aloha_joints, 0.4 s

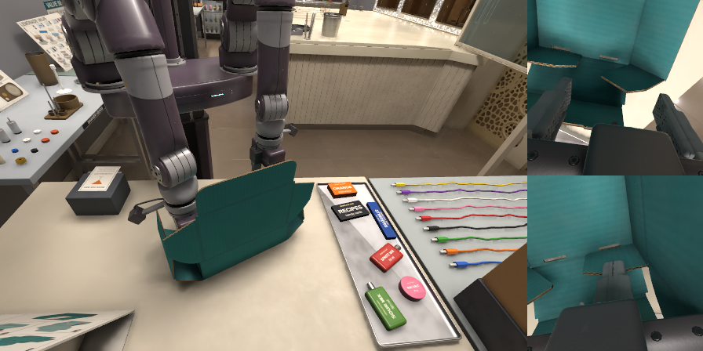R joints -9 50 23 92 -10 7 -72, 472 -127 81, 13 0 -99, 99 1 13, 0. L joints -13 38 23 111 1 7 -77, 377 116 124, 0 0 -100, -100 -1 0, 94. Torso joints 817. Base. Camera 819 -175 581, -65 42 -64, 50 86 6
[-0.225, 0.660, 0.405, 1.944, 0.012, 0.130, -1.346, 1.00, -0.160, 0.870, 0.404, 1.609, -0.172, 0.128, -1.251, 0.00, 0.817, 0.000, 0.000, 0.000]

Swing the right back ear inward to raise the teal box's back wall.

[-0.235, 0.690, 0.433, 1.941, 0.009, 0.077, -1.334, 0.62, -0.160, 0.879, 0.402, 1.604, -0.166, 0.130, -1.257, 0.05, 0.817, 0.000, 0.000, 0.000]
